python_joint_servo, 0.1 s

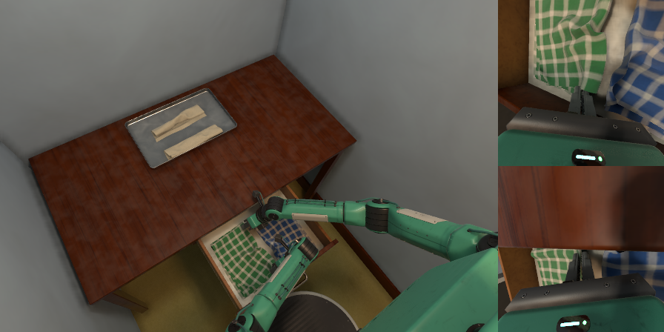R joints 35 10 -67 56 53 -40 33, 603 18 715, 22 44 -87, 10 -90 -43, 5. L joints 28 6 -84 75 18 -98 76, 389 24 716, 10 43 -90, 3 -90 -43, 3. Torso joints 811. Base. Camera 308 338 1996, 36 -34 -87, -56 -82 9
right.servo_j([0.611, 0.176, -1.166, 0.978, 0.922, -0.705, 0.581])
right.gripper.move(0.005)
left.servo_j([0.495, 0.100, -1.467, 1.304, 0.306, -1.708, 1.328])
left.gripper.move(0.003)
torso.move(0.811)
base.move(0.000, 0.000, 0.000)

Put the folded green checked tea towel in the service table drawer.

right.servo_j([0.609, 0.176, -1.162, 0.960, 0.952, -0.692, 0.541])
right.gripper.move(0.004)
left.servo_j([0.493, 0.082, -1.470, 1.275, 0.303, -1.704, 1.326])
left.gripper.move(0.000)
